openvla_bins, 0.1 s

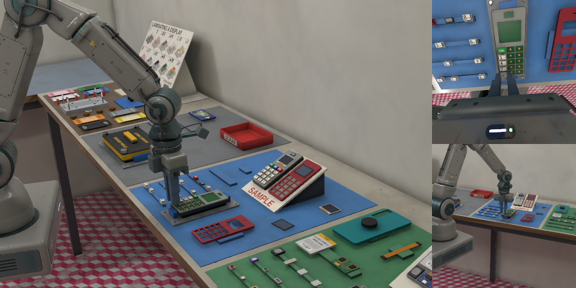R -100 124 1320, 7 93 36, 46 29 -84, 13. Base. Camera 631, -7 -93 -36

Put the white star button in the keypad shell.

128 128 128 128 128 128 26 128 128 128
